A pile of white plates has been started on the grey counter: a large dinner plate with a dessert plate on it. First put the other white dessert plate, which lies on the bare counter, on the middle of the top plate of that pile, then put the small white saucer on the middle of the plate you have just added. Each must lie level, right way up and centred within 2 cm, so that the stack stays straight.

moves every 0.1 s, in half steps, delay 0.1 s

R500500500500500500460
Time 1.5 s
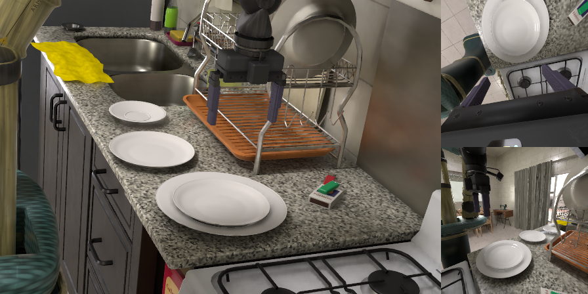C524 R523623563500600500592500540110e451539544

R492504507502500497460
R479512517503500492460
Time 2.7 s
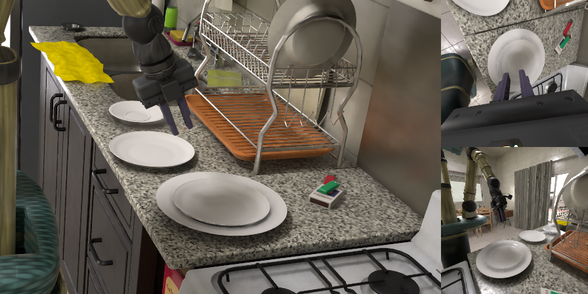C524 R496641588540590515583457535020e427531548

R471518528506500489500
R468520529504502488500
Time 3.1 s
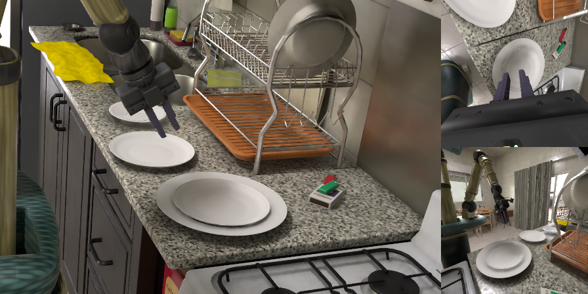C524 R489645594548586519579448532020e419533558

R466520532505500486500
R455528543507500480500e421544581
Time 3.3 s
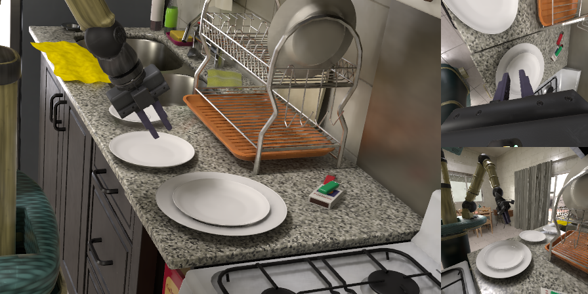C524 R486647597552583521576444531020e413535565

R442536556509500474500e395566596
R436538562511502473500e373586594
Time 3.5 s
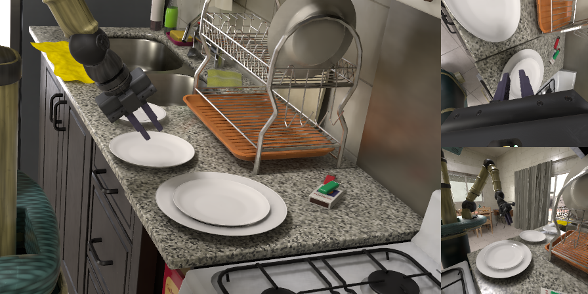C524 R480651603559577523572437529020e405540573

R436540562511502473500
R437540560511500473500
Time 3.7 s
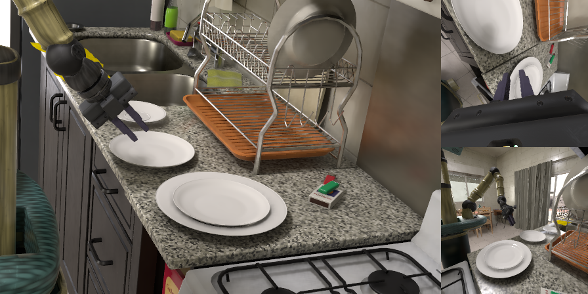C524 R473655610567570526565429526020e391549584

R436540562511500476500
R436542562510500477500
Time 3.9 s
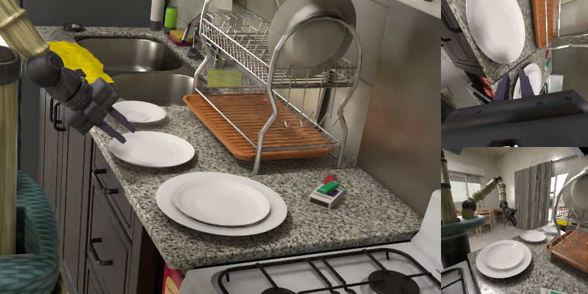C524 R466660616573562528557421523020e375561592

R440540560509500479500
R450534552507500480500
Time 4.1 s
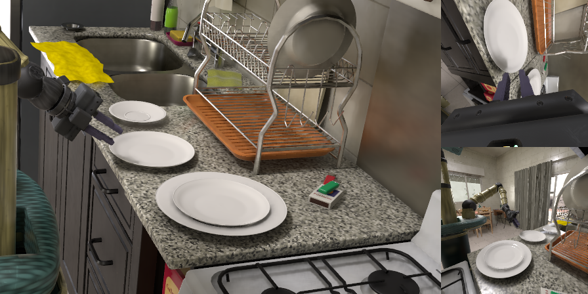C524 R459665623578554530551416520020e360576594

R461528541505500486500
R474522528503500492500
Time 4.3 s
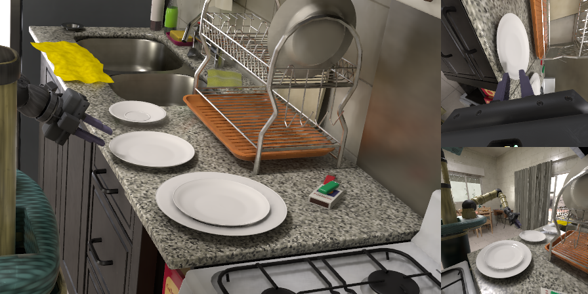C524 R453669628582548531545412518020e347590593

R485514516502500494500
R492506507
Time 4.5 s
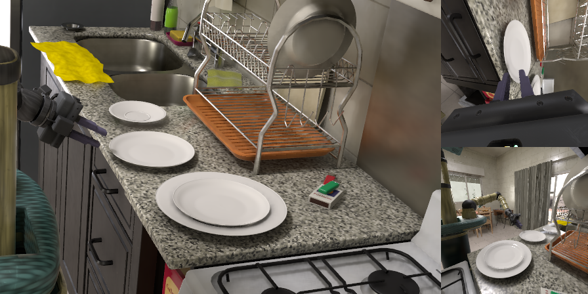C524 R451670630583546532543411517020e341599591

hold
R502500501
